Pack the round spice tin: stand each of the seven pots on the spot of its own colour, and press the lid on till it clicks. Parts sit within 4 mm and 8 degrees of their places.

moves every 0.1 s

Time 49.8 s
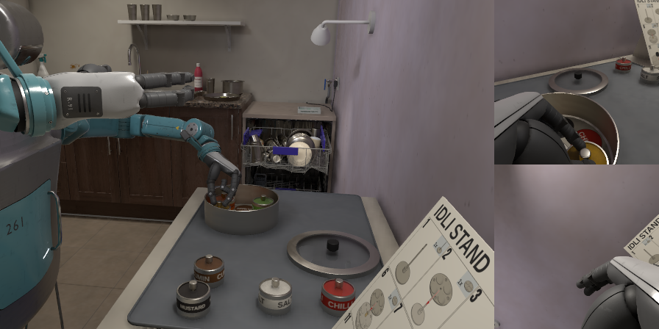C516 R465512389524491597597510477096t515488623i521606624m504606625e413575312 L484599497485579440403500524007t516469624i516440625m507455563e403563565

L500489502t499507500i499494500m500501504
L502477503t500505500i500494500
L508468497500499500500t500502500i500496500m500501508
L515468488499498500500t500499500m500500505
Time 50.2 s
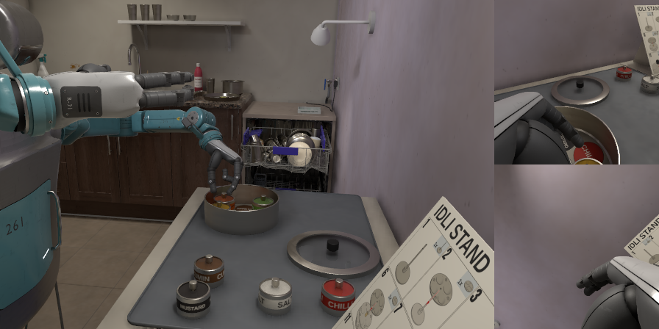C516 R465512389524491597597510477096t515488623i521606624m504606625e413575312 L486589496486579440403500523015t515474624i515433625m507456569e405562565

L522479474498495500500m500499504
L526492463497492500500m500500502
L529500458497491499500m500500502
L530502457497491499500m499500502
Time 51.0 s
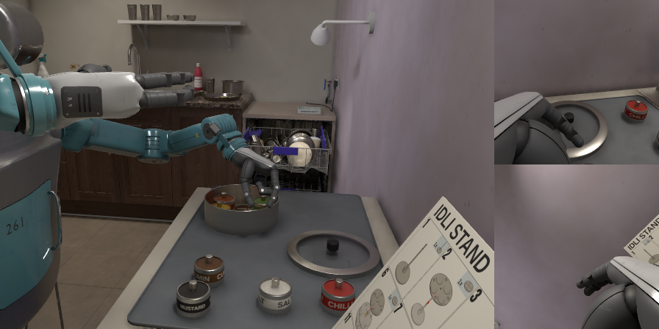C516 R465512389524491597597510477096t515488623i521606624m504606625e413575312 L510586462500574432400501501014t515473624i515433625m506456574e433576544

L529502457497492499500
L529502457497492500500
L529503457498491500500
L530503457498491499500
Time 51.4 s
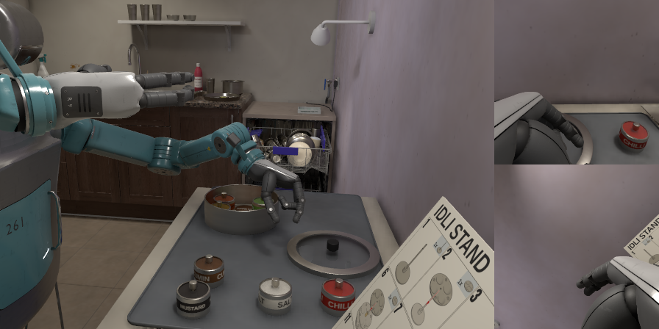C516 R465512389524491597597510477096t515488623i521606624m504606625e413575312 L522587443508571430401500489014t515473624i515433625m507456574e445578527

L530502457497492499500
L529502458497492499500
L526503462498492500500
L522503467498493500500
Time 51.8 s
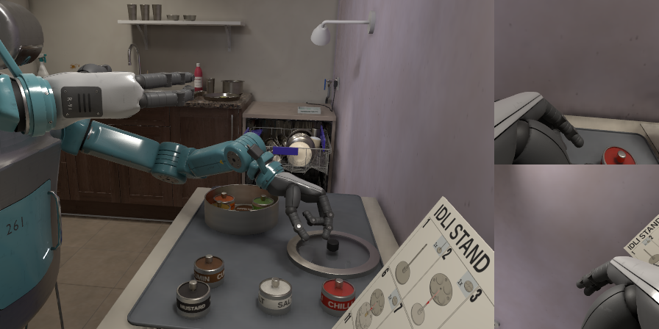C516 R465512389524491597597510477096t515488623i521606624m504606625e413575312 L532587428515569429402500480014t515473624i515433625m507456574e452577508

L517502477498495499500
L512501485499497499500
L508501490499498500500e504492490
L505501493499498500500e504491495
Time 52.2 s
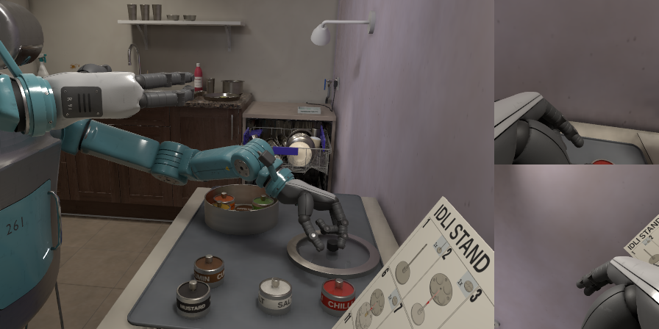C516 R465512389524491597597510477096t515488623i521606624m504606625e413575312 L538587419519567428403500474014t515473624i515433625m507456574e455575498

L503500497
L501500499
hold
hold
L501510493e501499496
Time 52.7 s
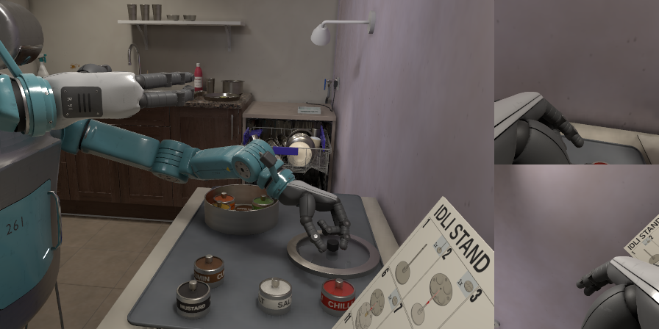C516 R465512389524491597597510477096t515488623i521606624m504606625e413575312 L539588419520567428404500474014t515473624i515433625m507456574e455573498

L502519487e501499491
L504523483e501501485
L504522483t500498500i500503500
L503519485t500496500i500505500
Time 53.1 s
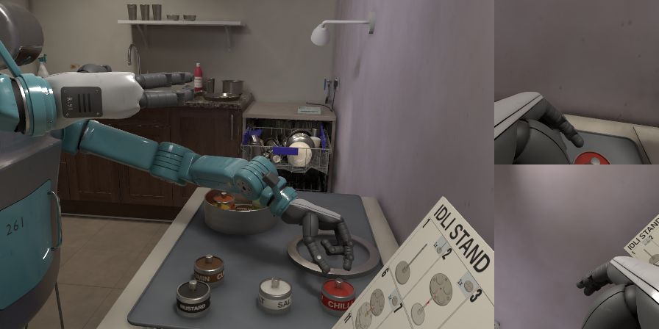C516 R465512389524491597597510477096t515488623i521606624m504606625e413576312 L540596413519567428404500474013t515473624i515434625m507456574e455574492

L503514488i500505500
L502508493t500496500i500505500
Lt500497500i501505500
L500501500t500497500i501505500
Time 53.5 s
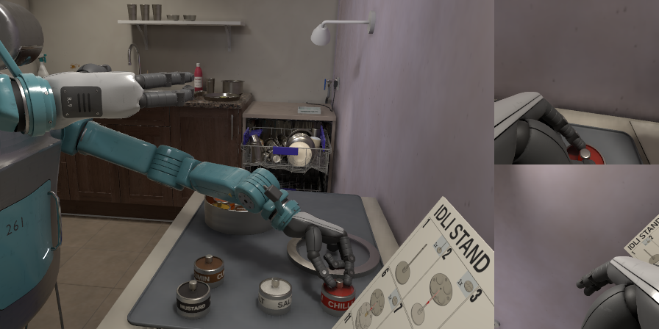C516 R465512389524491597597510477096t515488623i521606624m504606625e413575312 L541600409520567428404500474006t516468624i516440626m507456574e455574488

Lt499496500i500506500
Lt499500500i500501500
Lt500496499i501505498m500500499
L500500500t500492497i502509496m500500497
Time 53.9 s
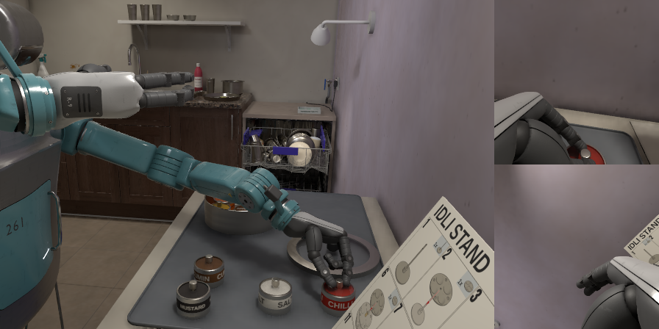C516 R465512389524491597597510477096t515488623i521606624m504606625e413576312 L541600409520567428404500474004t516468624i516442626m507456574e455574488

L500490500t500490497i502510496
L500476500t499495498i500506498m500500497
L500461500t500495499i500504499m500500497
L499455502m500500497
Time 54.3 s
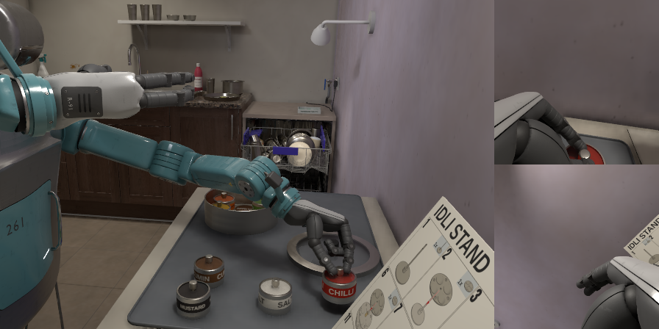C516 R465512389524491597597510477096t515488623i521606624m504606625e413576312 L541591409520567428404500474003t515467624i516443625m507456570e456570489

L492458513500499500500t501494498i501506498m500500497
L484467527500498500500t501493498i501508497m500500497
L477482538500497500500t501492498i501509497m500500497
L473494544500496500500t502490498i502509497m500500497
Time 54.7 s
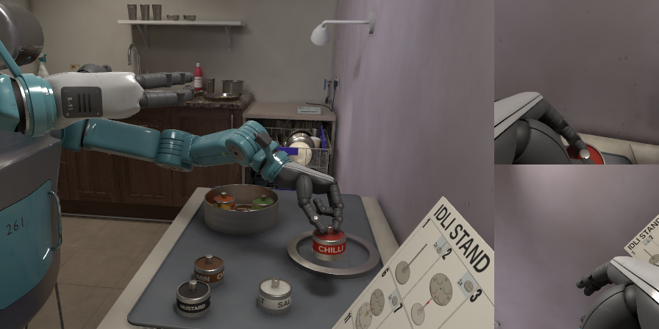C516 R465512389524491597597510477096t515488623i521606624m504606625e413576312 L535577419522567429404500471003t515467624i516443625m507456566e457567501

L472502546500496501500t502489497i502510497m500500497
L472502546500496501500i502510496
L471502546500497500500i501511496m500499498
L471502546500497500500
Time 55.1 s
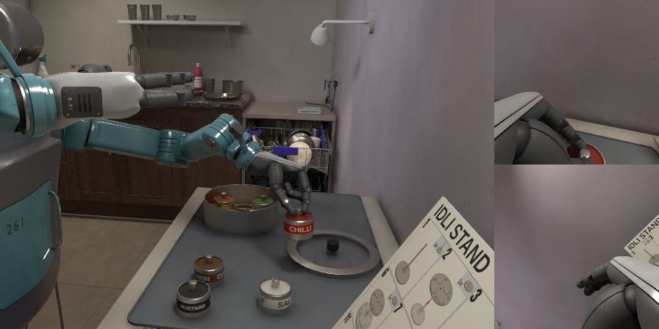C516 R465512389524491597597510477096t515488623i521606624m504606625e413576312 L524578438526567430406501465002t515466624i516443625m507455563e450571522

L471503547500496501500
L472502547500496501500
L472502546500496500500
L471502546500496500500
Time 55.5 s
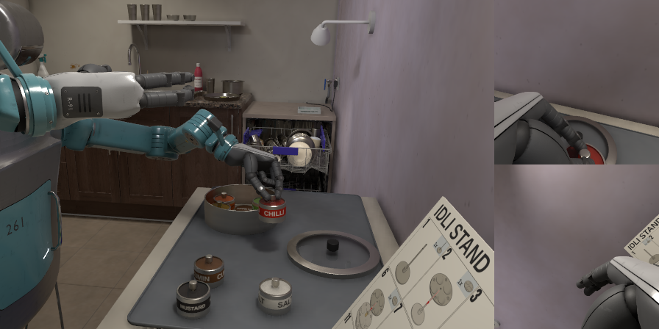C516 R465512389524491597597510477096t515488623i521606624m504606625e413576312 L512578458531567432409501459003t515466624i516443625m507455563e439572540

L471502546500497501500
L472502546500497501500
L474502543500497501500
L477501538500497500500
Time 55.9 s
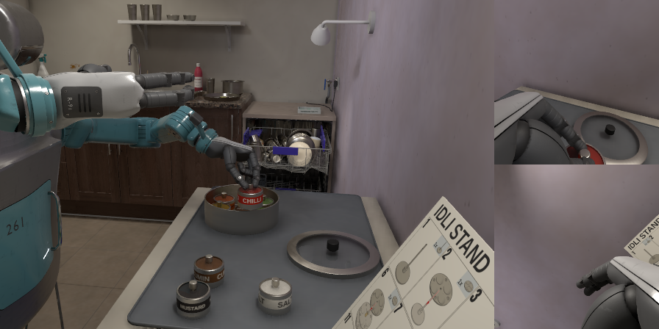C516 R465512389524491597597510477096t515488623i521606624m504606625e413576312 L501579477534567434411500455003t515466624i516443625m507455563e422567556

L483501528500497500500
L488501519
L493500512
L495500509
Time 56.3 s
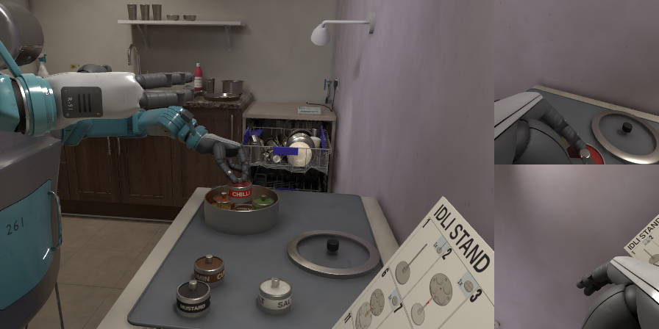C516 R465512389524491597597510477096t515488623i521606624m504606625e413576312 L495579487536567435412500452003t515466624i516443625m507455563e411562562

hold
hold
L500500500500499500500
hold
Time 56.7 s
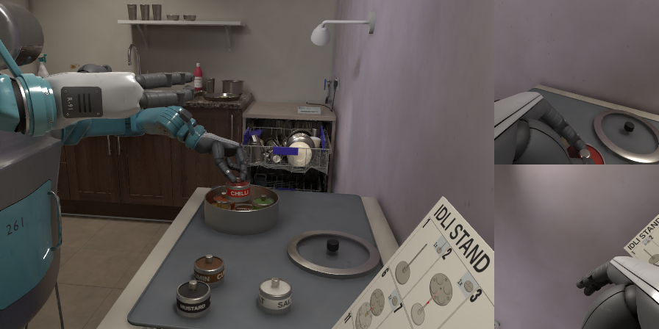C516 R465512389524491597597510477096t515488623i521606624m504606625e413576312 L495579488536567435412500452003t515466624i516443625m507455563e410561563

hold
L500509500
L500519499
L500527499
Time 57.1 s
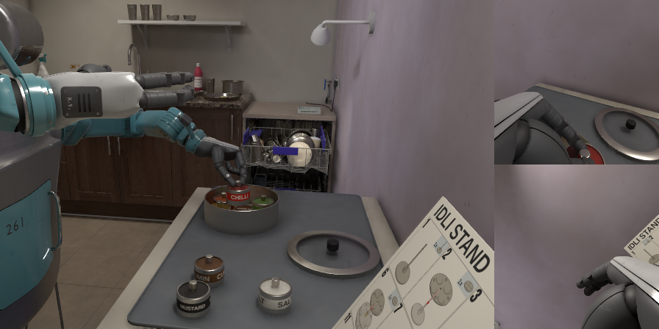C516 R465512389524491597597510477096t515488623i521606624m504606625e413575312 L495583488536567435412500452003t515466624i516443625m507455563e410562563

L501530500
L500530500
L500526500
L500518500
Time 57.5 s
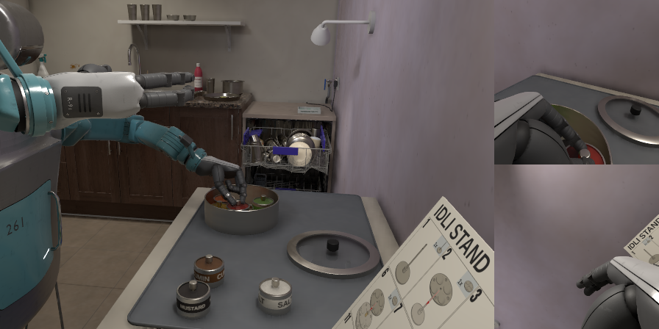C516 R465512389524491597597510477096t515488623i521606624m504606625e413575312 L495594488536567435412500452003t515466624i516443625m507455563e408566563

L500512500t501492498i501508498e500501500
L500507500t500497499i500503499
L500503500t500501500i500499500
Lt500502500
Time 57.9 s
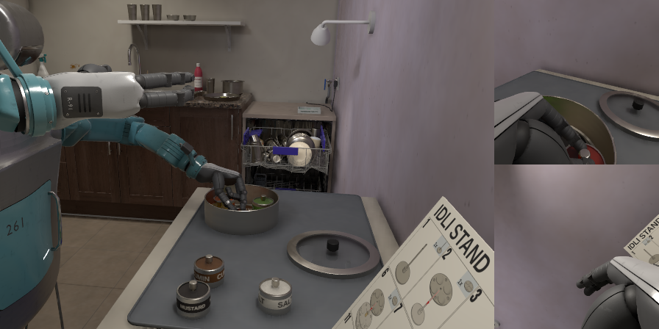C516 R465512389524491597597510477096t515488623i521606624m504606625e413576312 L495599488536567435412500452005t516467624i516441626m507455563e408567563

Lt500502500i500498500
Lt500503500i500498500
Lt500503500i500497499
Lt499503500
L500494501t499506500i499494500m500500502
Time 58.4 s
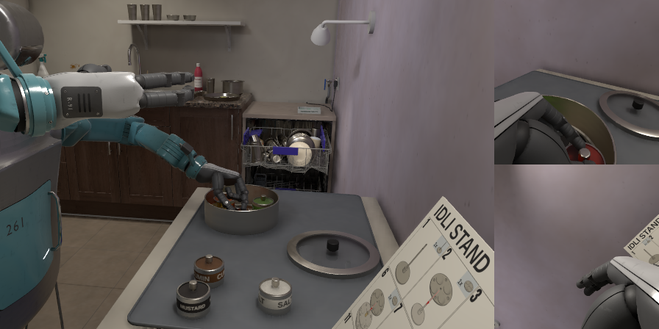C516 R465512389524491597597510477096t515488623i521606624m504606625e413576312 L495599488536567435412500452009t516470624i516439625m507455563e408567563

L498484503t499506500m500499504
L496473501500501500500t499503500m500501505
L494468493501502500500t500499500m500502507
L493473479501506500500
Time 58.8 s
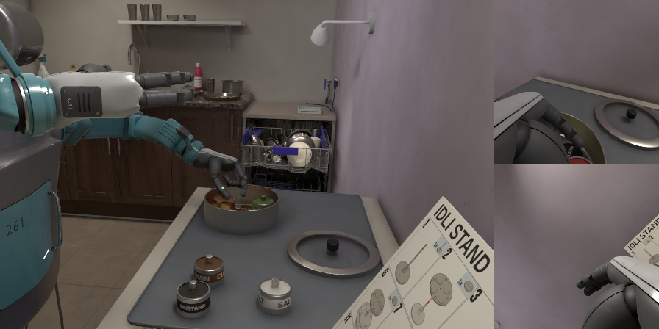C516 R465512389524491597597510477096t515488623i521606624m504606625e413576312 L493588486535567435411501454014t515474624i515434625m507456570e408563563

L493486466502511500500m499499503
L493496457502514501500m499500502
L493499452502514501500m500500502
L493500449502514500500m500500502
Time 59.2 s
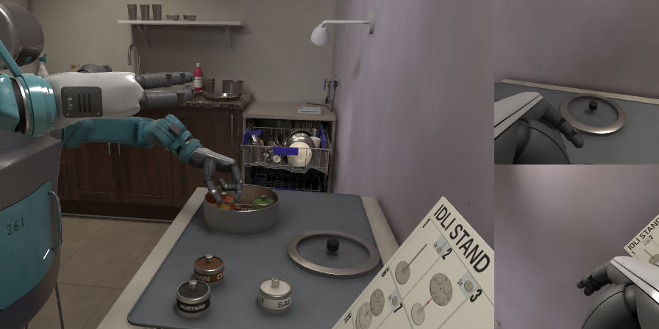C516 R465512389524491597597510477096t515488623i521606624m504606625e414576312 L489586470523569431405501469014t515473624i515434625m506456572e419568558

L493501448502514500500m500500502e534512475
L493501449502514500500
L493500449502514500500
L493500449502514501500
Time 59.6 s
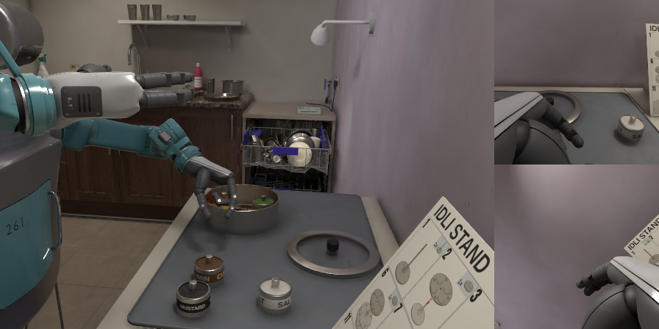C516 R465512389524491597597510477096t515488623i521606624m504606625e413575312 L485586446507572431400501492013t515473624i515434625m506457574e433573546

L493500449502514501500
L493500450502514500500
L493500453501513500500
L494500460501510500500
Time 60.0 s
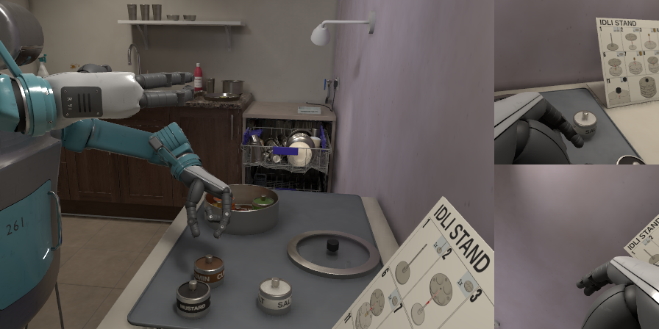C516 R465512389524491597597510477096t515488623i521606624m504606625e413575312 L481586425493574433401500511013t515473624i515434625m506457574e444575530

L495501470501508500500
L497500479501506500500
L498500487
L499500493500502500500
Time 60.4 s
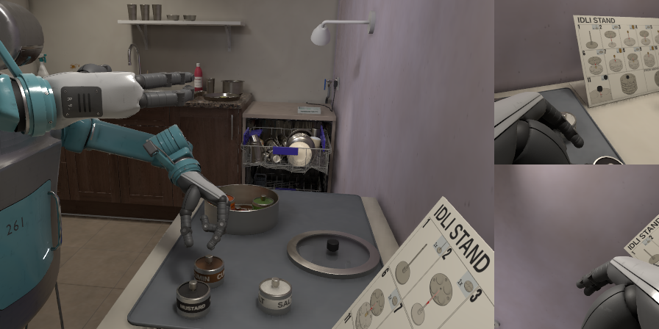C516 R465512389524491597597510477096t515488623i521606624m504606625e413575312 L480586417488575434402500518013t515473624i515434625m506457574e449575522

L500500497
hold
hold
L499510492
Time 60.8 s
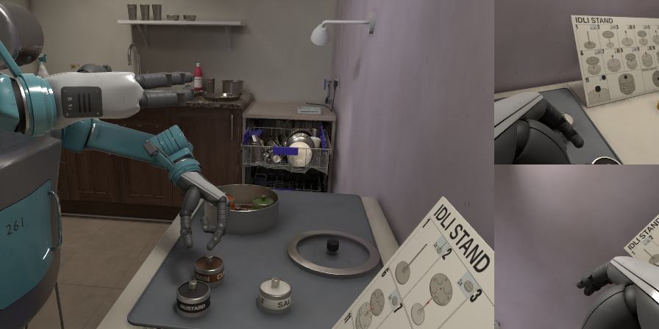C516 R465512389524491597597510477096t515488623i521606624m504606625e413576312 L480587417487574434402500519013t515473624i515434625m506457574e449575522

L498520484
L497525480
L498524481t500498500i500503500
L498521484t500496500i500505500
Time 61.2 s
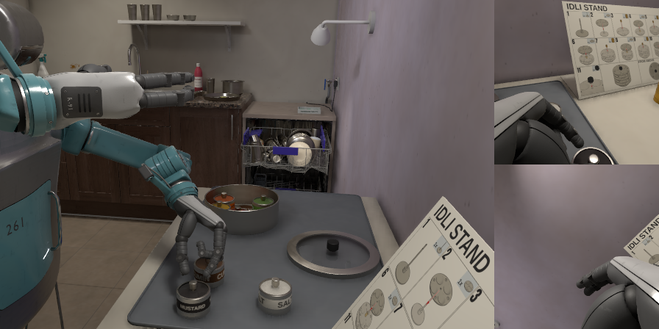C516 R465512389524491597597510477096t515488623i521606624m504606625e413576312 L479597409487575435402500519012t515472624i515435625m506456574e449580516

L498515489
L499508494t500496500i501505500
L499504497t500497500i501505500
Lt500497500i501505500
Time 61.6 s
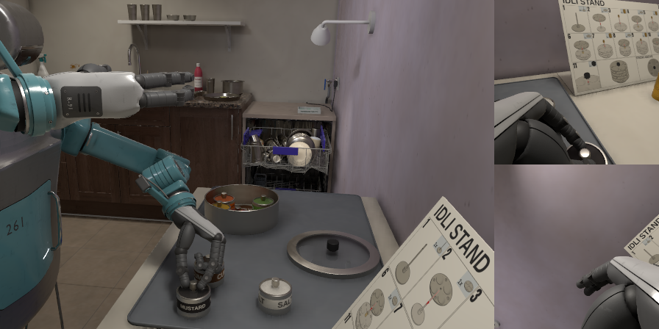C516 R465512389524491597597510477096t515488623i521606624m504606625e413575312 L478600406487574434402500519005t516468624i516441626m506456574e448583513

L500501500t499497500i500505500
Lt499496500i499500499
Lt499497499i500505498
L500499500t500493498i502509497m500500497
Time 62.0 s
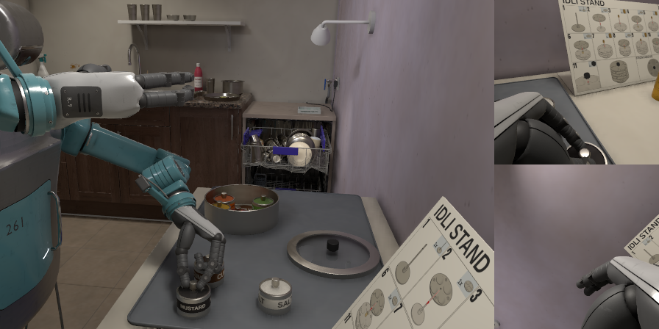C516 R465512389524491597597510477096t515488623i521606624m504606625e413576312 L478600406487574434402500519003t516467624i516442625m506456574e448583513

L500490500t500490496i502513496
L500476500t500493498i501508498m500500497
L500462501t500496499i500504499m500500497
L501455503500499500500t501495499m500500497
